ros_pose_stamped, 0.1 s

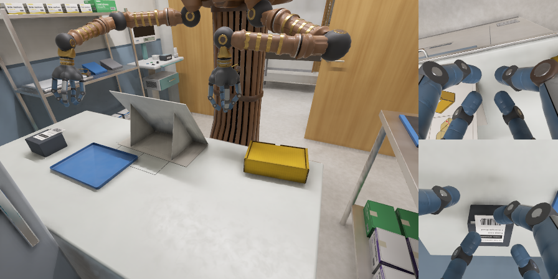R 871 -401 186, 29 4 -96, 52 83 19, 100, tips 0 -60 179, 23 0 179, 0 60 179, -27 0 179. L 476 296 180, 0 0 -100, -71 71 0, 31, tips 0 25 179, 25 0 179, 0 -25 178, -25 0 179. Base. Camera 1214 818 549, -65 -55 -52, -63 78 -4
right_pose: {position: {x: 0.8709, y: -0.4006, z: 0.1858}, orientation: {x: 0.282, y: 0.948, z: 0.061, w: 0.135}}
right_gripper: {position: 0.0995}
right_thumb: {thumb_x: 0.0000, thumb_y: -0.0596, thumb_z: 0.1788}
right_index: {index_x: 0.0227, index_y: 0.0002, index_z: 0.1792}
right_middle: {middle_x: 0.0002, middle_y: 0.0595, middle_z: 0.1791}
right_ring: {ring_x: -0.0273, ring_y: -0.0001, ring_z: 0.1787}
left_pose: {position: {x: 0.4762, y: 0.2965, z: 0.1798}, orientation: {x: 0.382, y: -0.924, z: -0.001, w: 0.000}}
left_gripper: {position: 0.0308}
left_thumb: {thumb_x: 0.0000, thumb_y: 0.0252, thumb_z: 0.1785}
left_index: {index_x: 0.0252, index_y: -0.0001, index_z: 0.1791}
left_middle: {middle_x: 0.0000, middle_y: -0.0252, middle_z: 0.1785}
left_ring: {ring_x: -0.0251, ring_y: 0.0001, ring_z: 0.1791}
base: {forward: 0.0000, left: 0.0000, turn_left: 0.000}

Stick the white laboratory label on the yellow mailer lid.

right_pose: {position: {x: 0.8787, y: -0.3986, z: 0.1646}, orientation: {x: 0.209, y: 0.953, z: 0.057, w: 0.212}}
right_gripper: {position: 0.0992}
right_thumb: {thumb_x: 0.0000, thumb_y: -0.0590, thumb_z: 0.1787}
right_index: {index_x: 0.0226, index_y: 0.0002, index_z: 0.1792}
right_middle: {middle_x: 0.0002, middle_y: 0.0597, middle_z: 0.1790}
right_ring: {ring_x: -0.0270, ring_y: -0.0001, ring_z: 0.1786}
left_pose: {position: {x: 0.4758, y: 0.2961, z: 0.1799}, orientation: {x: 0.382, y: -0.924, z: 0.000, w: 0.001}}
left_gripper: {position: 0.0310}
left_thumb: {thumb_x: 0.0000, thumb_y: 0.0257, thumb_z: 0.1786}
left_index: {index_x: 0.0251, index_y: -0.0001, index_z: 0.1791}
left_middle: {middle_x: 0.0000, middle_y: -0.0258, middle_z: 0.1785}
left_ring: {ring_x: -0.0255, ring_y: 0.0001, ring_z: 0.1791}
